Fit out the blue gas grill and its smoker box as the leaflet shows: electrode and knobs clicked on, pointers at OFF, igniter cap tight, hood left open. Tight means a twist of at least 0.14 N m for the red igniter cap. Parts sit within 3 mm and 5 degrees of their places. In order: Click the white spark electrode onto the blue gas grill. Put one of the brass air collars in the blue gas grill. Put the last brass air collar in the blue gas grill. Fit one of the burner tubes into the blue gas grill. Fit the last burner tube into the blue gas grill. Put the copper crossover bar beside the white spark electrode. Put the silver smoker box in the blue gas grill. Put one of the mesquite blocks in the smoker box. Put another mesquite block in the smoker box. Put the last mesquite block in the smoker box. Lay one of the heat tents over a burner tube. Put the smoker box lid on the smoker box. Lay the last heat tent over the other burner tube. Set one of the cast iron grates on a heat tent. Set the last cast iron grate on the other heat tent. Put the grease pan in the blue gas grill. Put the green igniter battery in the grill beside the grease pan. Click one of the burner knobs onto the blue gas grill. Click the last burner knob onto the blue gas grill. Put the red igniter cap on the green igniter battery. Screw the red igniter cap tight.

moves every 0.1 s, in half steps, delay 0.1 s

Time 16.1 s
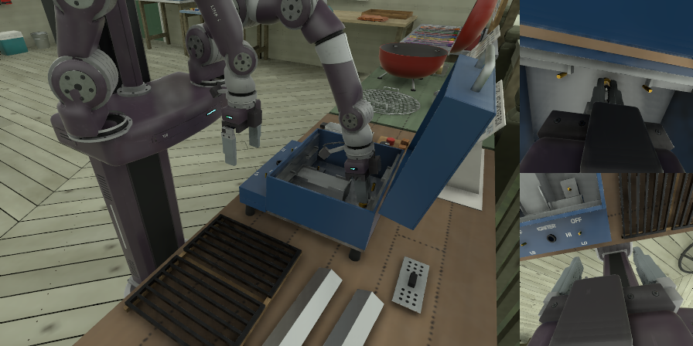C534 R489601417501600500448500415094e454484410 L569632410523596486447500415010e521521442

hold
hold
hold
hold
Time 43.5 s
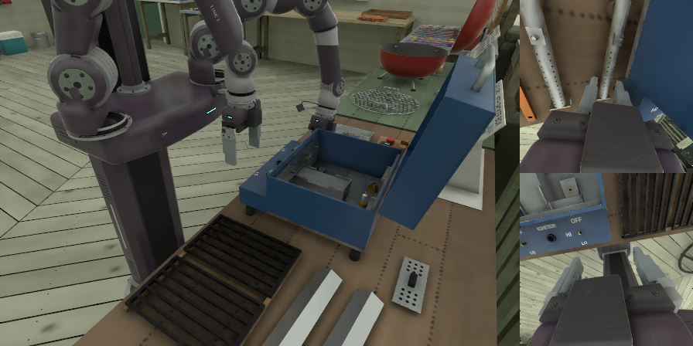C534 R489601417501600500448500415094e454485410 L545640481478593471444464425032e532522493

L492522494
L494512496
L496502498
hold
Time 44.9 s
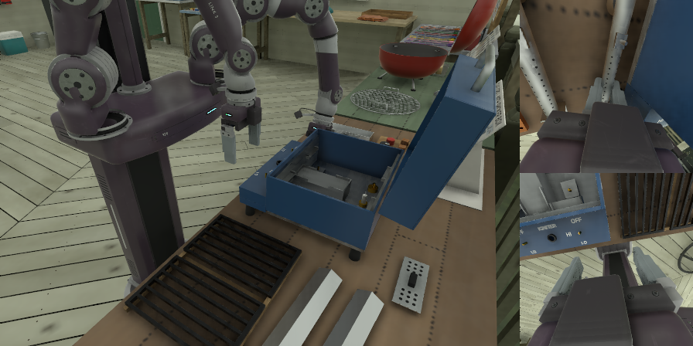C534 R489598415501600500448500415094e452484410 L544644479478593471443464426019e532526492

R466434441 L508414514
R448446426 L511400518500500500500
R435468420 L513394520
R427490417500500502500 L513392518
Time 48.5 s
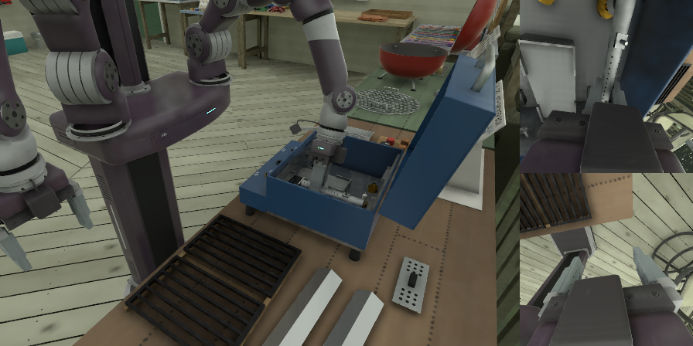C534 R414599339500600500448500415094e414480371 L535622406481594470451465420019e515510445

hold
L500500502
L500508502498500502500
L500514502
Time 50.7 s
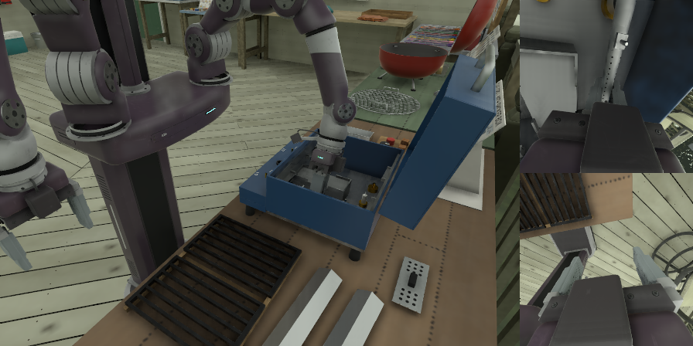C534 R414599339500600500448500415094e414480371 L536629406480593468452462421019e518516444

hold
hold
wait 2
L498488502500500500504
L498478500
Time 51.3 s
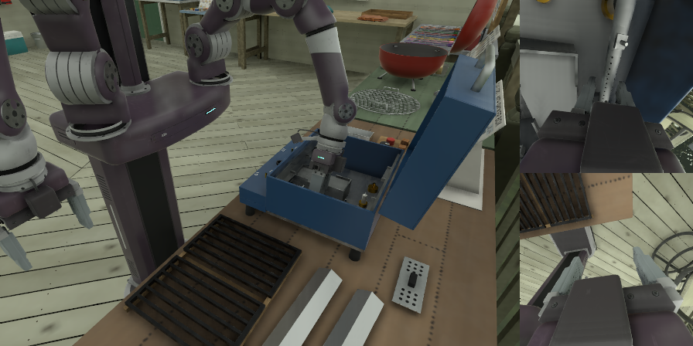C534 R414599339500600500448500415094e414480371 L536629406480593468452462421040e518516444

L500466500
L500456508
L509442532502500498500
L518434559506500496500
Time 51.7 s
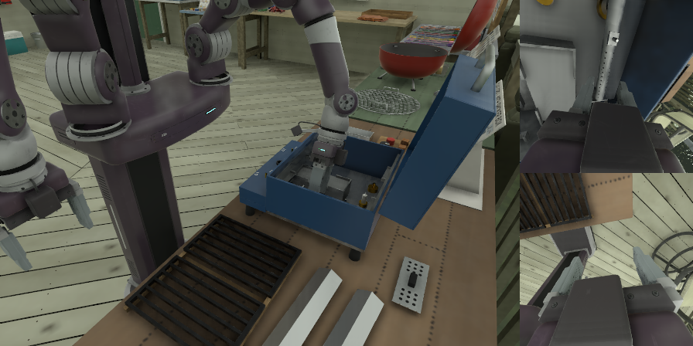C534 R414599339500600500448500415094e414480371 L536622406480593468452463421044e516510446

L525438581508500494500
L527448595510500494500
L529456601512500494500
L531464603514500494500
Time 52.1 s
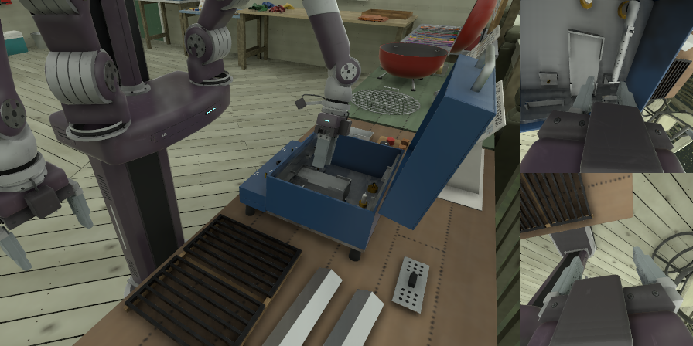C534 R414599339500600500448500415094e414480370 L540609422484595473451468419044e513499456

L532474605512500494500
L532480607512500492500
L532488609512500492500
R498498502 L532494611512500494500
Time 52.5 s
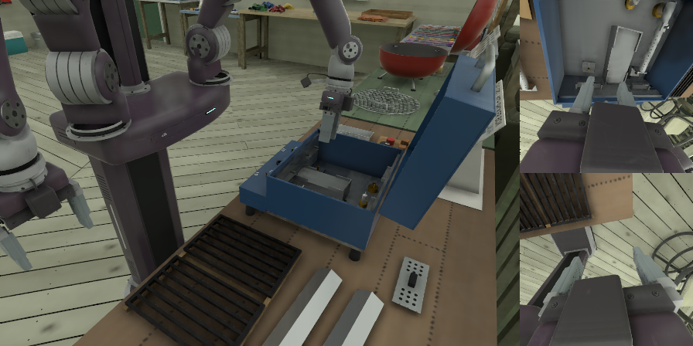C534 R414599339500600500448500415094e414480370 L547603444489597480450477417044e512493468

L530502611512500494500
L528510611512500492500
L524522609514500492500
L520532609514500492500
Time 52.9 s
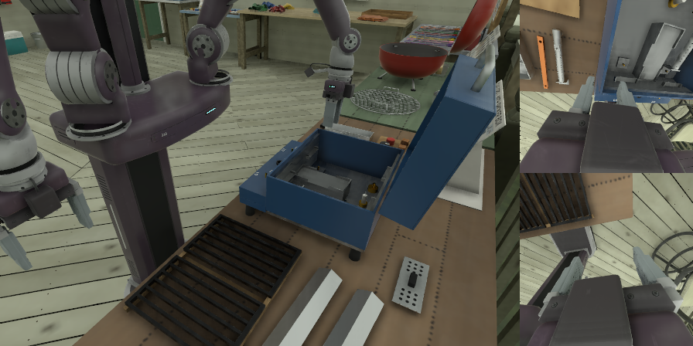C534 R414599339500600500448500415094e414480371 L553603468493599488449486415044e514492478

L516544605514502490500
L515554599514502490500
L514570574512500494500
L514580551508500496500
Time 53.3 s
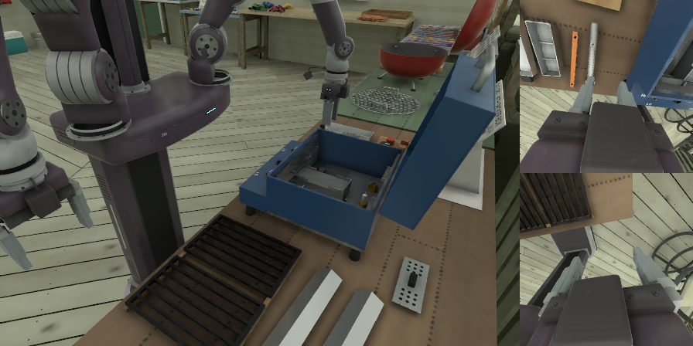C534 R414599339500600500448500415094e414480371 L557612490499600497448496415044e519498488

L509572528
L506556514
L502538506
L498526502
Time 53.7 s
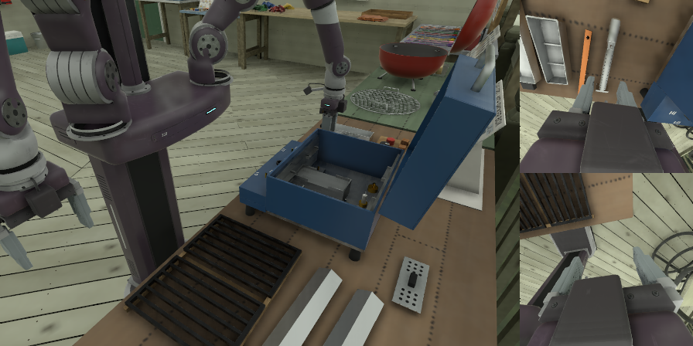C534 R415599339500600500448500415094e414480371 L560627497500600500448499415044e526509492

L498512500
hold
hold
L498500500
hold
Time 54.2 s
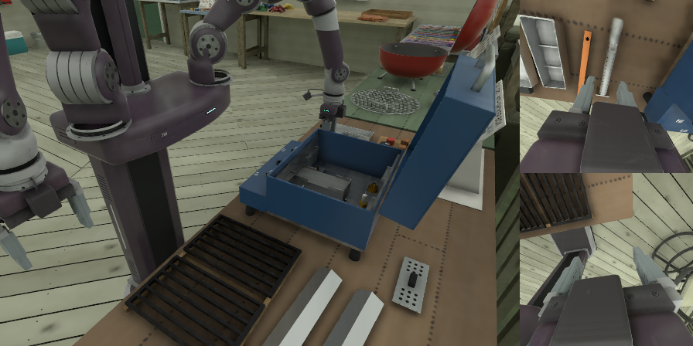C534 R414599339500600500448500415094e414480371 L560631497500600500448500415044e527512492

hold
hold
L498512500
L498528500
L498536500
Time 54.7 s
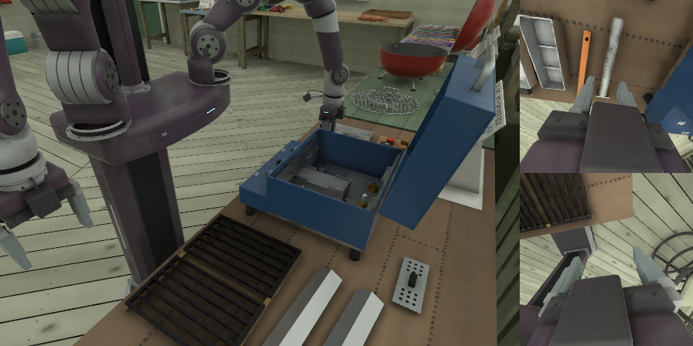C534 R414599339500600500448500415094e414480371 L559633497500600500448500415044e528513492

L500536500
L498536500
L498536500
L498530500
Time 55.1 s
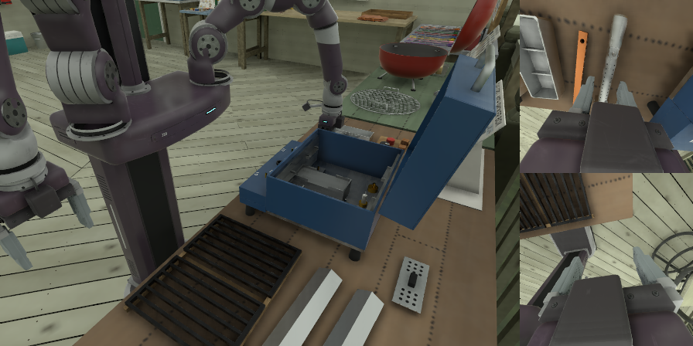C534 R414599339500600500448500415094e414480371 L560641497500600500448500415044e531520492

L498522500
L498512500
hold
hold
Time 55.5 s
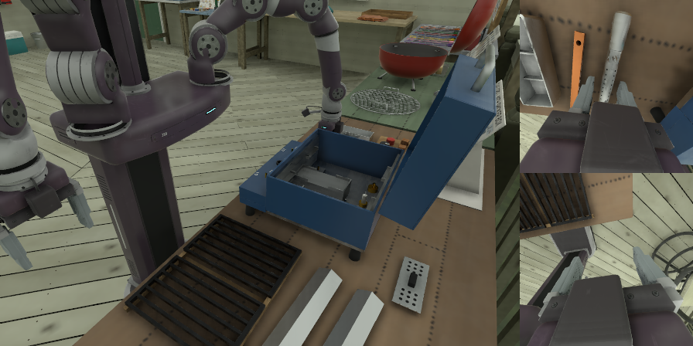C534 R414599339500600500448500415094e414480371 L559646497500600500448500415044e532525493

hold
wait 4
L498498500500500500460
L498498500500500500460
L498498500500500500477
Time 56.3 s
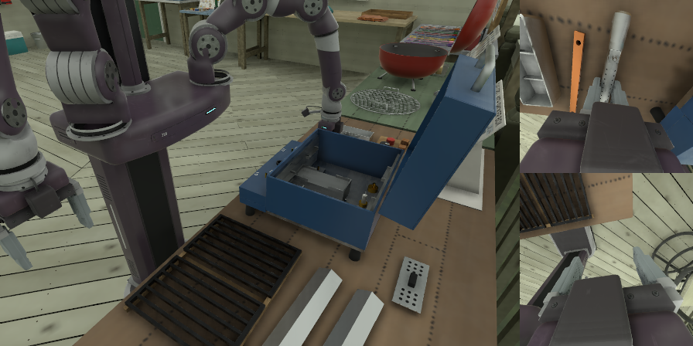C534 R414599339500600500448500415094e414480371 L559646497500600500448500415019e532525492

hold
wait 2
L498484500
L498464498
L496442494
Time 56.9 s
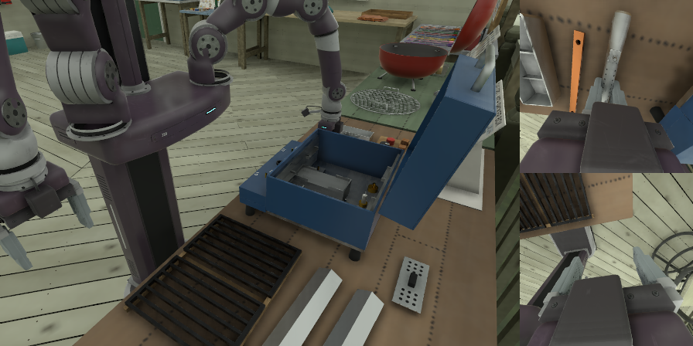C534 R415599339500600500448500415094e414480371 L559645497500600500448500415019e532524492

L492426490
L488424486
L487430484
L488448486
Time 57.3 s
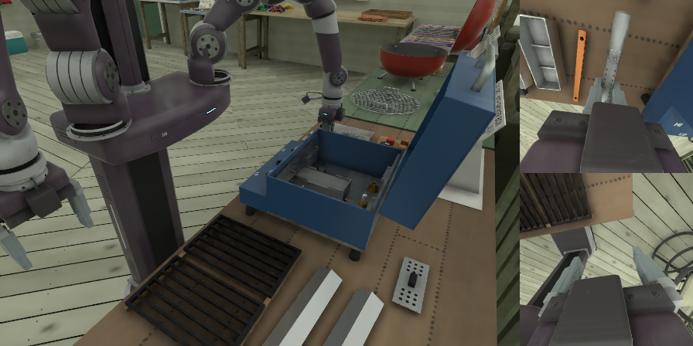C534 R414599339500600500448500415094e414480371 L558631495500600500448501415019e527511490

L492466490
L498482496
hold
hold
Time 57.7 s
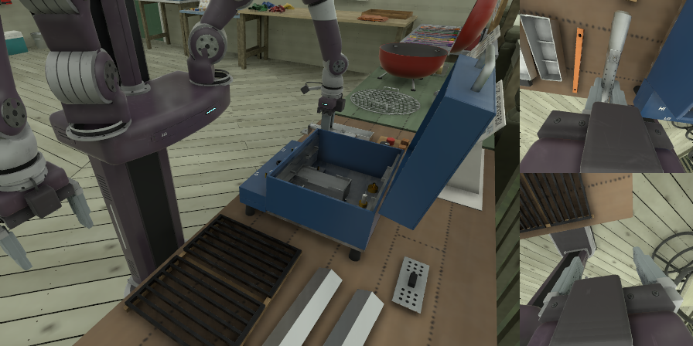C534 R414599339500600500448500415094e414480371 L557623492500600500448500415019e523505488

hold
B500501500
B503507500
B507517500
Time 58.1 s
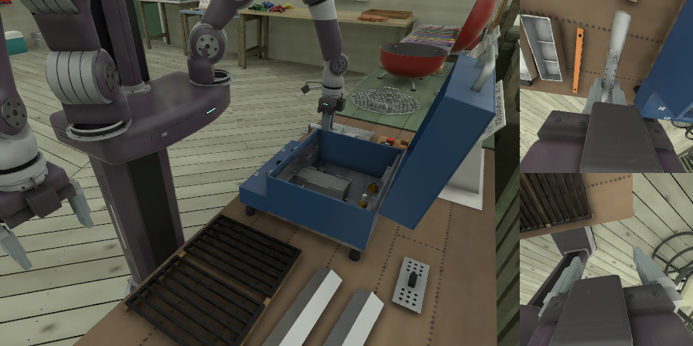C534 R415599339500600500448500415094e415480371 L557623493500600500448500415019e524505489

B512529500
B517540500
B521549500
B523555500
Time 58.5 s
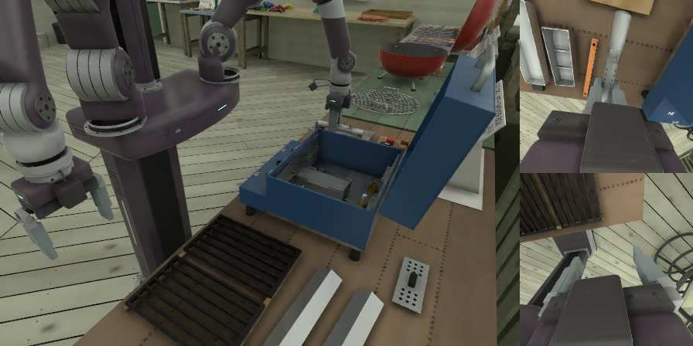C534 R424599346501600500448501415094e424480378 L566623499500600500448500415019e533505496

B524557500
B524557500
B523554501
B520549501
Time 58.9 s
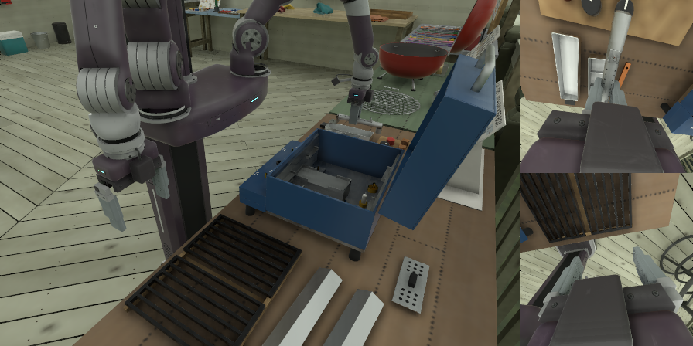C534 R446599362500600500448500415094e445480393 L588623515500600500448500415019e555505511

B517541500
B513531500
B508518500
hold
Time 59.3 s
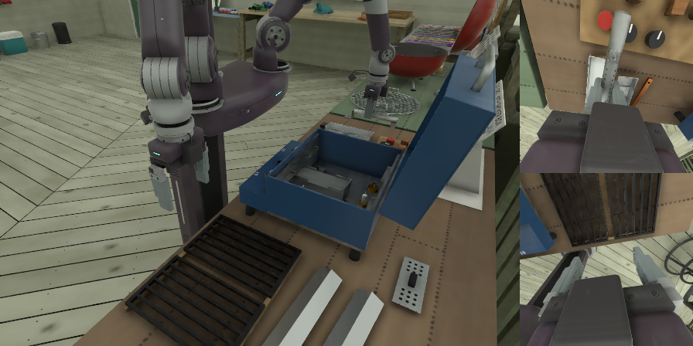C534 R462598374500600500448500415094e461480404 L604624527500600500448500415019e570505523

hold
hold
hold
hold
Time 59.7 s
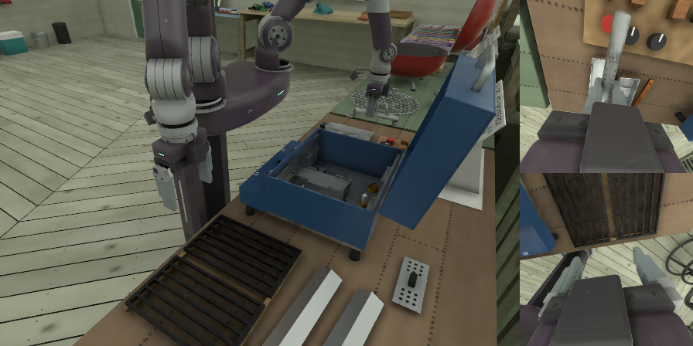C534 R463599374500600500448500415094e462480405 L605623527500600500448500415019e572505523

L500500502
hold
hold
hold
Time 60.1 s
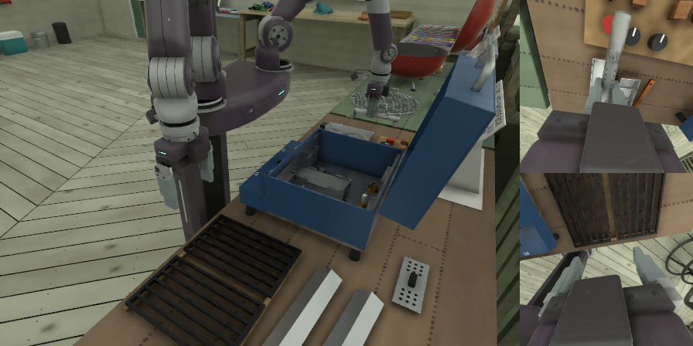C534 R463599374500600500448500415094e462480405 L605623528500600500448500415019e572505523

hold
L490490486
L481482465
L470470445
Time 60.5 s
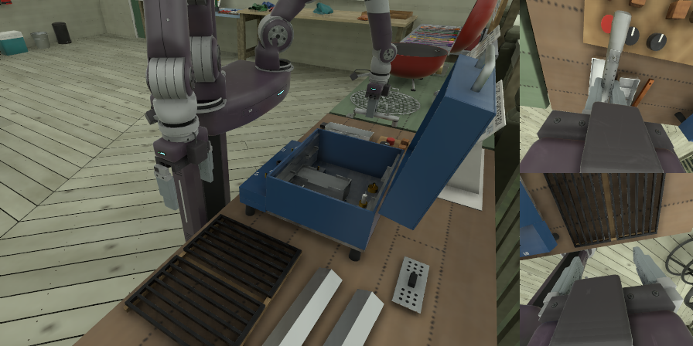C534 R463599374500600500448500415094e462480405 L604623526500600500448500415019e571504523

L462464429
L457460419
L455458414
L455456414
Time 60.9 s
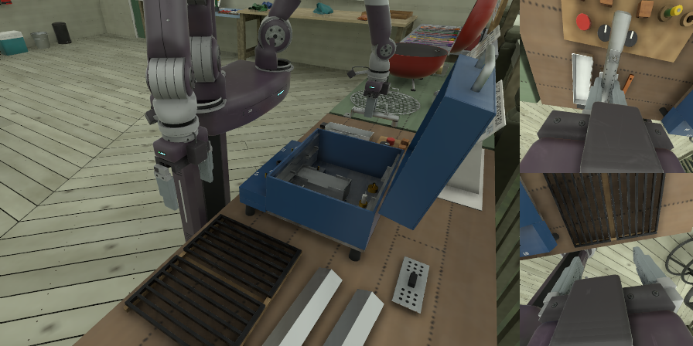C534 R463599374500600500448500415094e462480405 L598616512501600501448501415019e565497513

L455456414
L453456414
L453458416
L455458414
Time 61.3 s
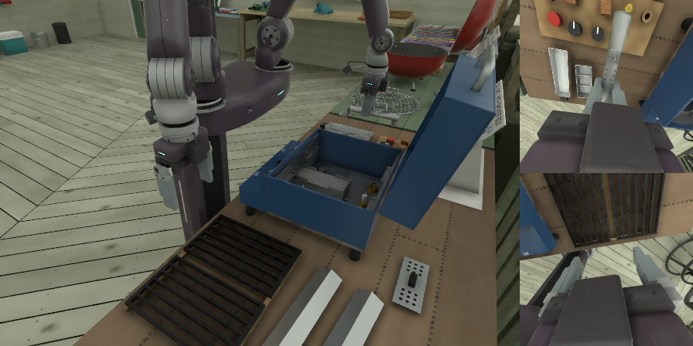C534 R463599374500600500448500415094e462480405 L588607493501600501448501415019e555489503

L455460414
L453468412
L453478408
L453488406
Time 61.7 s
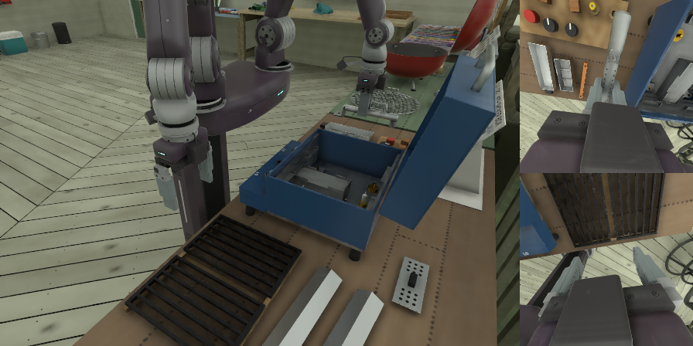C534 R463599374500600500448500415094e462480405 L579599474501600501448501415019e545485495

L451498406498502502500
L451508406
L453516410
L459530423
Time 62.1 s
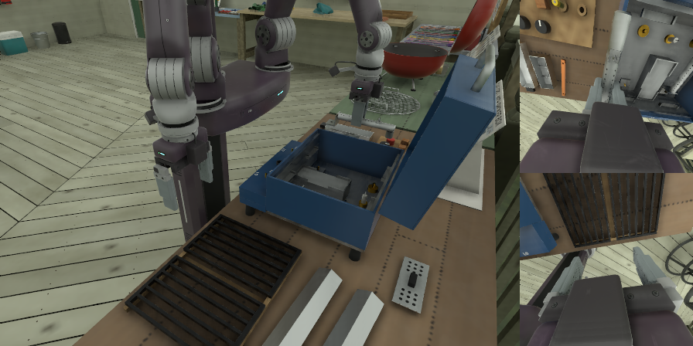C534 R463599374500600500448500415094e462480405 L569599454501600501448501415019e540486485

L466542439
L479546461
L491542484
L496532498
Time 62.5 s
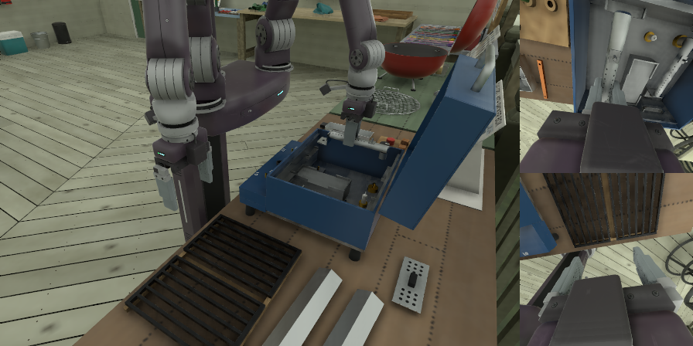C534 R463599374500600500448500415094e462480405 L562607440500600501447501415019e539493474

L498522502
L500510502
hold
hold
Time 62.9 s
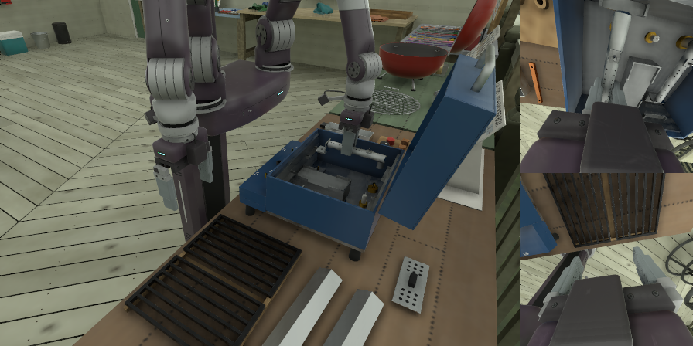C534 R463599374500600500448500415094e462480405 L562612439500600500447500415019e541497471

L500498502
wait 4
L500498504
hold
hold
hold
L496506500
L492518498498498500500
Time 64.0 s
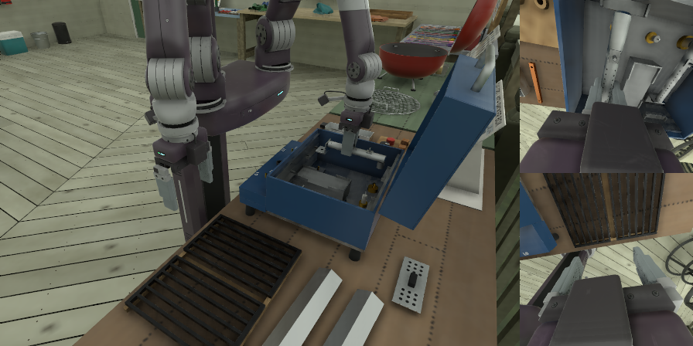C534 R463599374500600500448500415094e462480405 L562613439500600500447500415019e541497471

L494530500
L498536502
L500536502
L500532502
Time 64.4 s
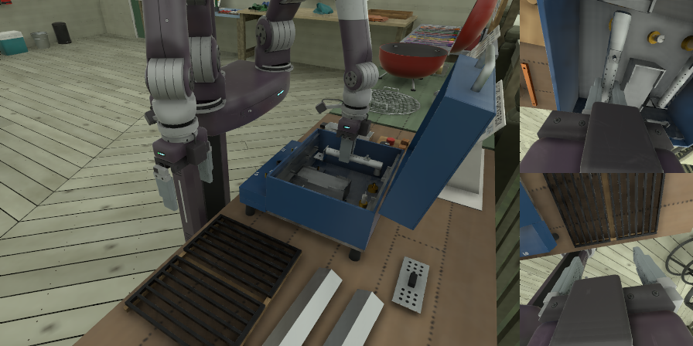C534 R463599374500600500448500415094e462480405 L561619439500600500448500414019e542501468

L500522504
L500514504
hold
hold
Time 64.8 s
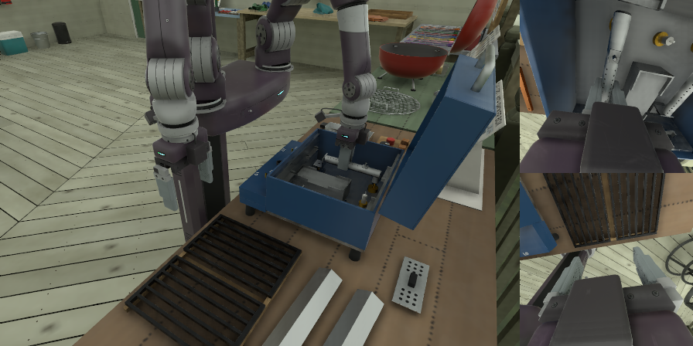C534 R463599374500600500448500415094e462480405 L561625439500600500448500415019e544505466

hold
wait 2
L498498502
L498500500500502500500
L498506500
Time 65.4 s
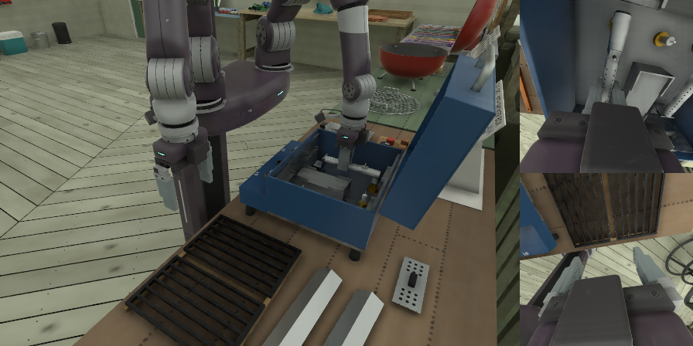C534 R463599374500600500448500415094e462480405 L561625439500600500448500415019e544506465

L500512502
L500516504
L500516502
L500510502
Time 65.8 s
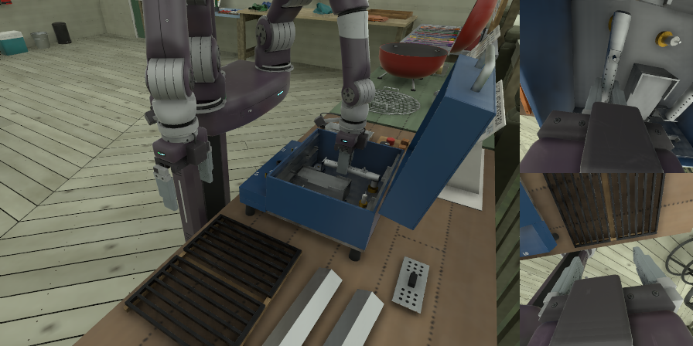C534 R463599374500600500448500415094e462480405 L561628439500600500447500415019e544508464

hold
hold
hold
L498498502500500500513
hold
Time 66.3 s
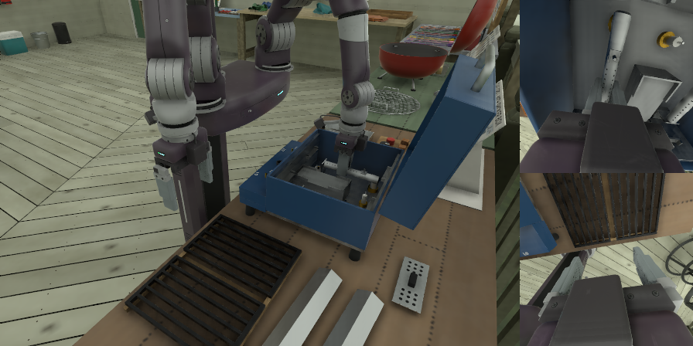C534 R463599374500600500448500415094e462480405 L561629438500600500447500415019e545509464

hold
hold
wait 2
L500488502
L500478502500500500503
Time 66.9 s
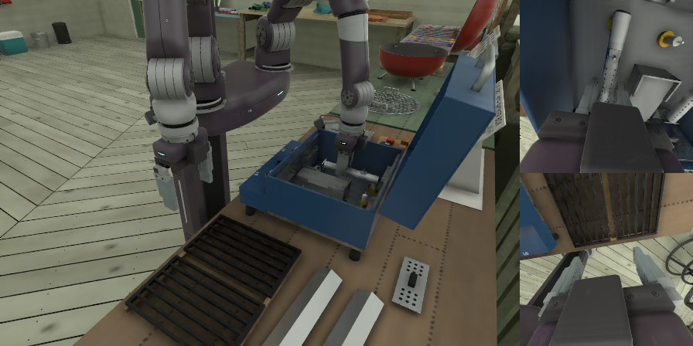C534 R463599374500600500448500415094e462480405 L561629438500600500447500415032e544509464

L500466504
L500454504
L500432506500496500500
L500416510500488500500
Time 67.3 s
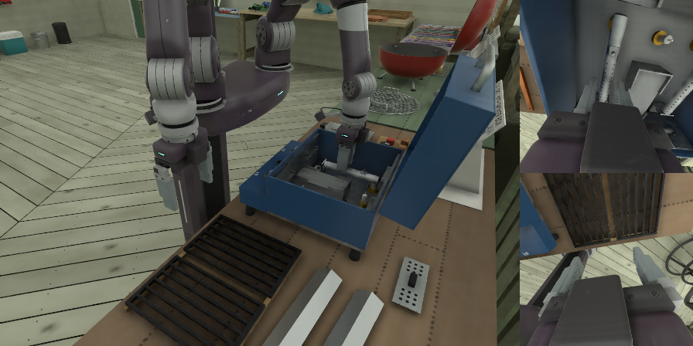C534 R463599374500600500448500415094e462480405 L561622438500600500447500415035e543504467

L501426524500468500500
L501448538500450500500
L502464546500440500500
L502472546502438500500
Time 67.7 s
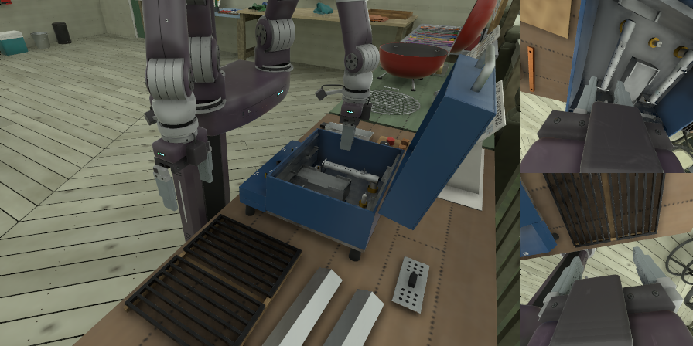C534 R463599374500600500448500415094e462480405 L561607443501600499467499406035e539492475

L502476546502438500500
L500476546502438498500
L502480548502438498500
L502484548500440500500
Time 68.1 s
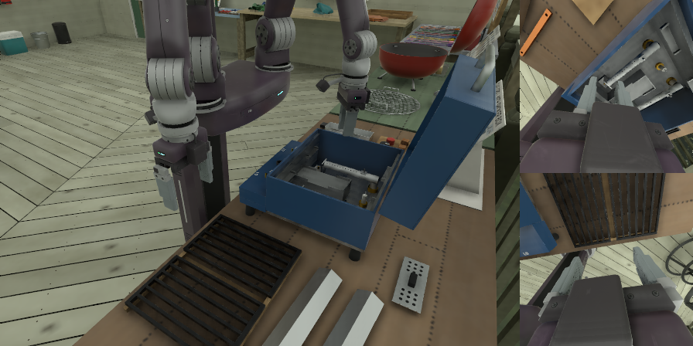C534 R463599374500600500448500415094e462480405 L561602453501600500513500401035e537487483

L504488548500440500500
L504492550502440498500
L504498552502440500500
L504502552502440500500
